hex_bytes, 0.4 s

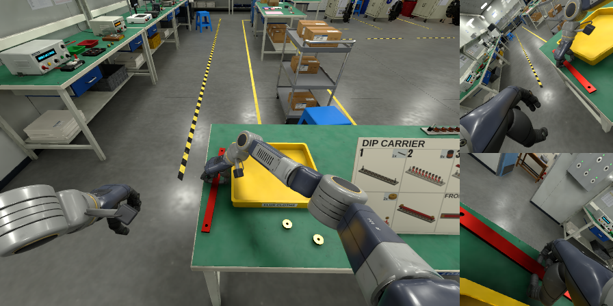R -56 616 486, -3 100 0, -100 -3 9, 12, tips 17 27 107, 18 64 108, 6 45 63, -10 43 56, -22 41 51. L -240 440 242, 0 100 0, 0 0 -100, 42, tips 15 -18 125, 23 -75 125, 6 -75 125, -10 -40 66, -21 -39 60. Base. Head 0 43. Camera 612, 0 68 73, 100 0 0

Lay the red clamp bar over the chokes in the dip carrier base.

7FC7FD7AE800800800FFF800800800800800800800800800800800800800800800800800800800800800910800800800800800800800800800800800800800800800800800800800800
